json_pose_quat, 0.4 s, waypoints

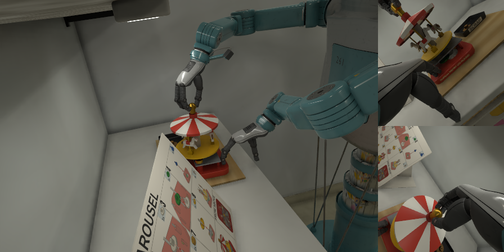R 584 -82 1040, 0 0 -100, 88 47 0, 19, tips 14 30 124, 24 65 125, 7 63 125. L 447 -40 837, 17 1 -99, -98 -6 -17, 96, tips 15 12 123, 24 -106 124, 6 -106 126. Base. Camera 624 678 1338, -3 -90 -44, -99 9 -13
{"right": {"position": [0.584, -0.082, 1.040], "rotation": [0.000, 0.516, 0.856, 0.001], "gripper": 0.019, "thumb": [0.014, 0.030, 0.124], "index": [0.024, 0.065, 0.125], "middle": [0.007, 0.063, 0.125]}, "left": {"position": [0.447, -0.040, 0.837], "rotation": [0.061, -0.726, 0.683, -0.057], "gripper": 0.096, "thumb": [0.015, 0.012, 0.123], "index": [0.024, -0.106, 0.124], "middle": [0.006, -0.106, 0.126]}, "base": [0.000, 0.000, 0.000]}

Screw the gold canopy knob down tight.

{"right": {"position": [0.585, -0.081, 1.041], "rotation": [0.000, 0.831, 0.557, 0.001], "gripper": 0.005, "thumb": [0.017, 0.040, 0.121], "index": [0.023, 0.059, 0.123], "middle": [0.006, 0.058, 0.123]}, "left": {"position": [0.446, -0.039, 0.835], "rotation": [0.050, -0.728, 0.682, -0.046], "index": [0.024, -0.106, 0.125], "middle": [0.007, -0.102, 0.126]}}
